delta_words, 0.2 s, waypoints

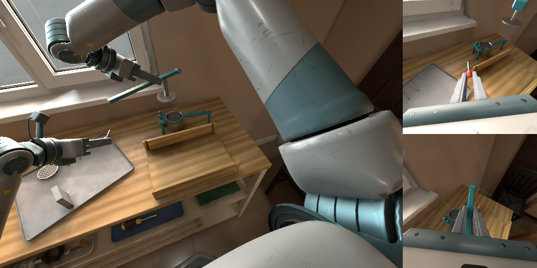R -160 296 540, 52 65 56, 74 0 -68, 18. L -344 448 381, 23 65 73, 97 -21 -12, 16. Base. Camera 676, 0 73 68, 100 0 0

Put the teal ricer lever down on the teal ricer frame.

R right 4 up 42 away 15 ccw 12 close 17 L right 44 down 16 away 49 tipnear 4 ccw 4 tipright 5 close 16 B500500500
